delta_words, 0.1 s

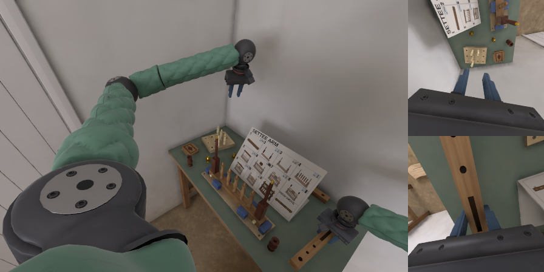R 495 751 291, 0 100 0, -50 0 87, 36. L 147 349 777, -5 96 26, -99 0 -17, 32. Base. Camera 834, 0 62 79, 100 1 0

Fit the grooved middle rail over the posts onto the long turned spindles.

R right 1 up 55 away 7 ccw 4 close 36 L right 0 B500500500
